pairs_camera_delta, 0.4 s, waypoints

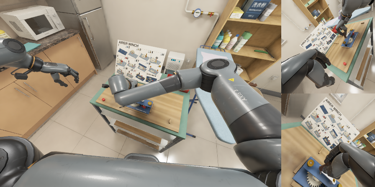R -61 -11 613, 8 58 81, 32 -78 53, 12, tips 17 31 123, 24 56 124, 6 63 125, -14 43 56. L -391 -62 523, -1 61 80, -77 51 -39, 38, tips 16 -20 124, 26 -74 125, 6 -74 124, -13 -40 67. Camera 612, 0 -61 -79

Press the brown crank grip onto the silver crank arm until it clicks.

R: position x=-2 y=+5 z=+6 rotation rx=-0.1 ry=+0.1 rz=-0.1 grip=-11 thumb thumb_x=+3 thumb_y=+27 thumb_z=-10 index index_x=-1 index_y=-13 index_z=-5 middle middle_x=+0 middle_y=-15 middle_z=-7 ring ring_x=+0 ring_y=-1 ring_z=+0 | L: position x=-1 y=+1 z=+0 rotation rx=+0.1 ry=+0.1 rz=-0.2 grip=+1 thumb thumb_x=+0 thumb_y=+0 thumb_z=+0 index index_x=+0 index_y=+1 index_z=-1 middle middle_x=+0 middle_y=-1 middle_z=+0 ring ring_x=+0 ring_y=+0 ring_z=-1
